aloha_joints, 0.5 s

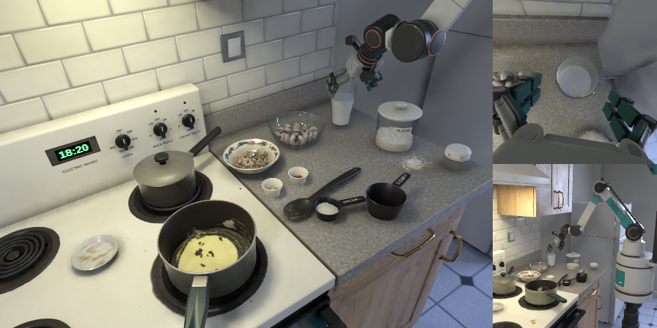R joints 43 41 152 -14 58 -155, 506 -507 149, 25 -51 -82, -90 -44 0, 120. Torso joints 291. Camera 554 569 589, 24 -79 -57, -97 -24 -7
[0.744, 0.722, 2.647, -0.245, 1.012, -2.702, 1.00, 0.291]

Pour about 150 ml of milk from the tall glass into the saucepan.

[0.765, 0.875, 2.683, -0.232, 1.008, -2.727, 1.00, 0.291]
